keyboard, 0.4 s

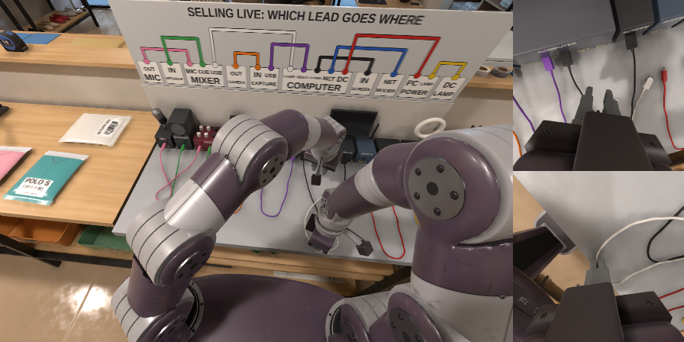R 168 623 231, 0 100 0, 51 0 86, 2. L 205 576 462, 18 94 29, 86 0 -51, 22. Base. Camera 651, 0 79 62, 100 0 0

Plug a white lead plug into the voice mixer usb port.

R> z62
